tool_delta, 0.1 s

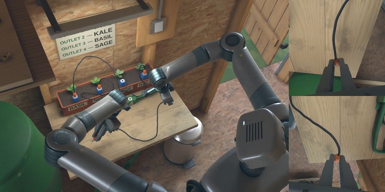R 207 1199 903, 32 92 22, -29 -12 95, 14. L -141 1224 698, -36 92 -16, 63 12 -77, 14. Base. Camera 1314, 5 79 61, 100 -7 0

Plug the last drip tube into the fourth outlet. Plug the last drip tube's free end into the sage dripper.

R527548457500522513486 L550477464499523490486 B500500500
